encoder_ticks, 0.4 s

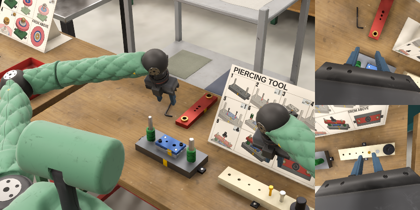R joints 98 63 -79 130 -93 95 69, 628 -274 181, 30 -1 -95, -5 -100 0, 26. L joints 93 48 -79 113 -101 94 67, 768 185 161, 33 2 -94, 5 -100 0, 46. Torso joints 544. Camera -406 -550 1149, 67 45 -59, 52 -85 -4
3159,2770,1150,3528,991,3128,2828,26,3110,2589,1145,3336,898,3115,2814,46,544

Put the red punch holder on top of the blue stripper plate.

3160,2771,1150,3529,992,3128,2829,26,3090,2521,1124,3195,856,3050,2698,46,544
